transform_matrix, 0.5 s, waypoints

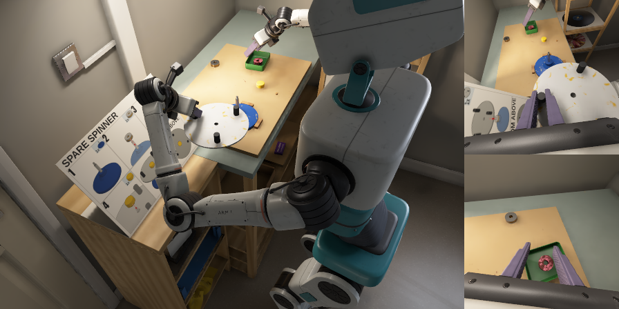R 645 -501 936, 61 -14 -78, -23 -97 -1, 53. L 525 37 1050, 8 -63 -77, -99 -13 0, 17. Base. Camera -69 655 1783, 40 -54 -74, -83 -55 -5
right matrix: 0.757 -0.225 0.613 0.645 -0.178 -0.974 -0.138 -0.501 0.629 -0.005 -0.778 0.936; gripper: 0.053
left matrix: 0.097 -0.992 0.083 0.525 -0.763 -0.128 -0.634 0.037 0.639 -0.002 -0.769 1.050; gripper: 0.017
base: 0.000 0.000 0.000

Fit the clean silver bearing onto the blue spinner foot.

right matrix: 0.709 -0.153 0.689 0.757 -0.111 -0.988 -0.104 -0.411 0.697 -0.003 -0.717 0.934; gripper: 0.062
left matrix: 0.104 -0.992 0.075 0.525 -0.760 -0.128 -0.637 0.037 0.641 0.010 -0.767 1.051; gripper: 0.007
